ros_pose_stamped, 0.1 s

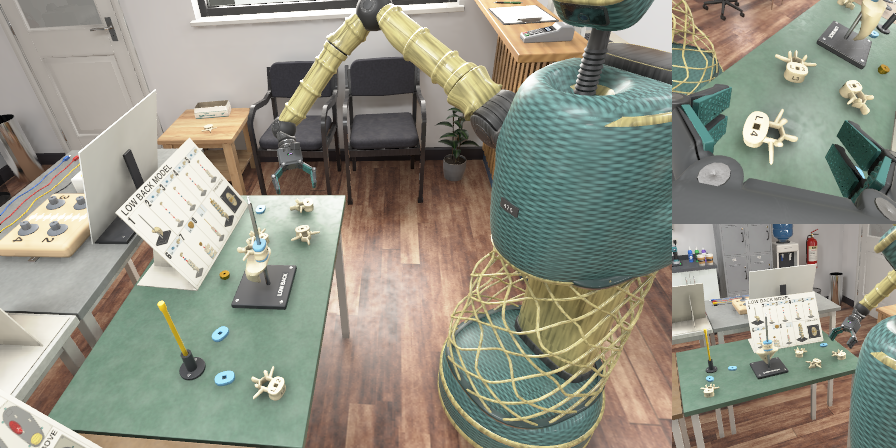R 589 -562 78, 13 78 -61, 99 -16 0, 112. Base. Camera 885 669 860, -26 -76 -60, -92 38 -8
pose: {position: {x: 0.5889, y: -0.5618, z: 0.0783}, orientation: {x: -0.685, y: -0.581, z: -0.336, w: 0.284}}
gripper: {position: 0.1120}
base: {forward: 0.0000, left: 0.0000, turn_left: 0.000}

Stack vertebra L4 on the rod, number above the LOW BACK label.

pose: {position: {x: 0.5853, y: -0.5519, z: 0.0564}, orientation: {x: -0.685, y: -0.582, z: -0.334, w: 0.283}}
gripper: {position: 0.1000}
